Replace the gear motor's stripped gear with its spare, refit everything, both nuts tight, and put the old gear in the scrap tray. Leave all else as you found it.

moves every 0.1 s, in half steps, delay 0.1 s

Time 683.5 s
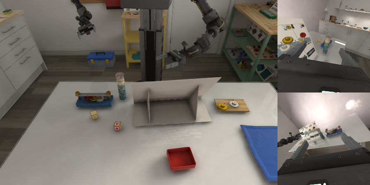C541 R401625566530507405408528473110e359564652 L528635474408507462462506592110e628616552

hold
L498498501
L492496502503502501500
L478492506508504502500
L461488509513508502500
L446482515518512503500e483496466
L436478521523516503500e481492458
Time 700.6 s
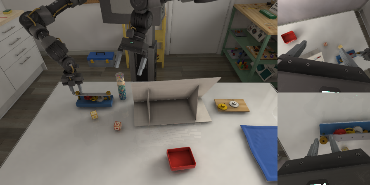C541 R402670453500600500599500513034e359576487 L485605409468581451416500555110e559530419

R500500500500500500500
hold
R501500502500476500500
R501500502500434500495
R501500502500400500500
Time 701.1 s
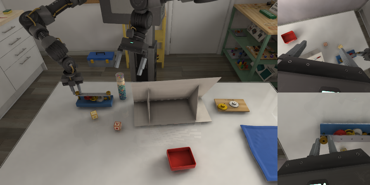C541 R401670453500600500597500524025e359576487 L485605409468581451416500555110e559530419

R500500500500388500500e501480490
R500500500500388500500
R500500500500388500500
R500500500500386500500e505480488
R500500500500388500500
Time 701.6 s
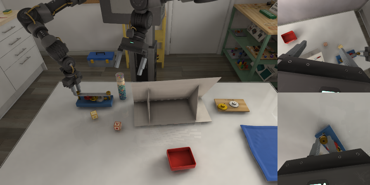C541 R401670453500600500533500594025e359572485 L485605409468581451416500555110e559530419

R500498500500388500500
R500498500500388500500
R500498500500386500500e509476483
R500498500500388500500
R500498500500388500500
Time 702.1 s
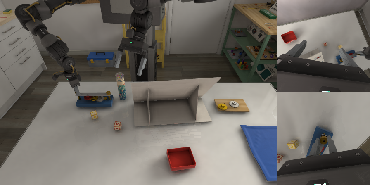C541 R401670453500600500438500578025e360566482 L485605409468581451416500555110e559530419

R500498500500386500500
R500498500500388500500
R500498500500386500500e512478484
R500498500500386500500
R500498500500386500500e502494496
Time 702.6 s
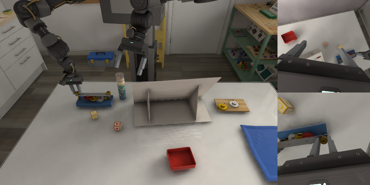C541 R401670453500600500401500489025e362561479 L485605409468581451416500555110e559530419

R500498500500388500500
R500498500500388500500e498506504
R501498502500388500500
R503498501499386498500e498504504
R501498502500386500500
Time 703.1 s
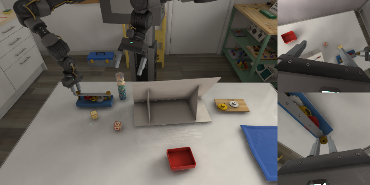C541 R401670453500600500456500410025e362561478 L485605409468581451416500555110e559530419

R501498502500386500500
R501498502500386500500
R501498502500386500500
R501498502500412500515
R501498502500454500509
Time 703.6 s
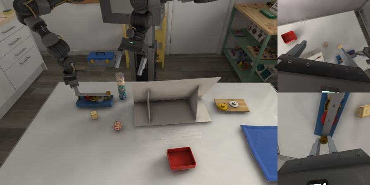C541 R401670453500600500551500414025e364558476 L485605409468581451416500555110e559530418

hold
hold
hold
hold
R499500498500524500500
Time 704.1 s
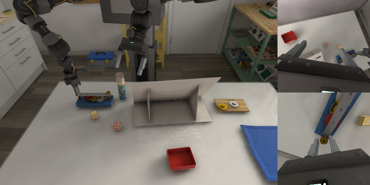C541 R402670453500600500561500421034e364557476 L485605409468581451416500555110e559530419

R499500498500568500500
R500500500500600500500
R500500500500612500500
R500500500500612500500
R500500500500614500500
